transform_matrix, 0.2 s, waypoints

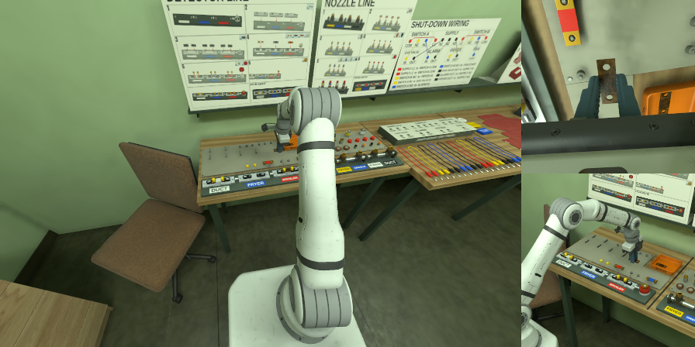R 710 -71 59, 14 1 -99, 99 4 14, 19. Camera 3 138 627, 69 -11 -72, -15 -99 0
matrix: -0.039 0.989 0.141 0.710 0.999 0.038 0.011 -0.071 0.005 0.141 -0.990 0.059; gripper: 0.019

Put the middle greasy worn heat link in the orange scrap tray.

matrix: -0.039 0.982 0.183 0.748 0.999 0.039 0.004 -0.114 -0.003 0.183 -0.983 0.058; gripper: 0.000
